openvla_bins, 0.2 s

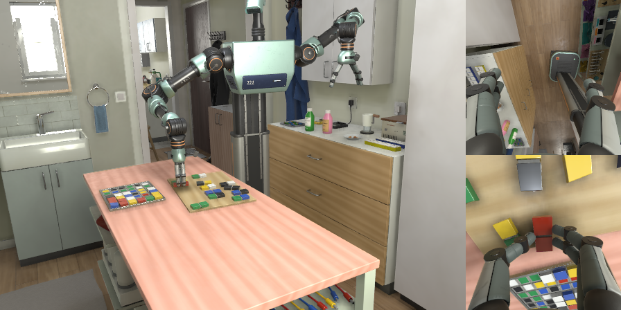R -220 111 1652, 4 96 26, 18 25 -95, 25, tips 0 -21 145, 12 21 147, -12 21 147. L 522 -332 1811, 4 96 26, -95 12 -28, 126, tips 0 75 145, 12 -74 147, -12 -74 147. Base. Camera 564, -4 -96 -26

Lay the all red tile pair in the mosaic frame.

119 121 120 129 149 134 21 128 128 128 128 127 128 128 128 128 128 128 128 128 128 128 255 128 128 128 128 128 128 128 128 128 128 128 128
